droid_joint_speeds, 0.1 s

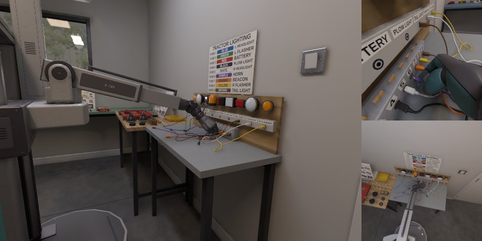R joints 8 76 220 -43 -49 127, 847 -211 812, 65 0 -76, -15 -98 -13, 0, tips 14 39 122, 16 60 122, 7 33 71, -8 29 64, -17 31 57. Torso joints 633. Base. Camera 20 -1008 1074, 56 81 -17, 83 -56 2

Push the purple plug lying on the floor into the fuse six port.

[0.00, 0.00, 0.013, 0.00, 0.00, -0.01, 1.00, 0.000, 0.000, 0.000, 0.000, 0.000, 0.000, 0.000, 0.000, 0.000, 0.000, 0.000, 0.000, 0.000, 0.000, 0.000, 0.000, 0.000, 0.000, 0.00]
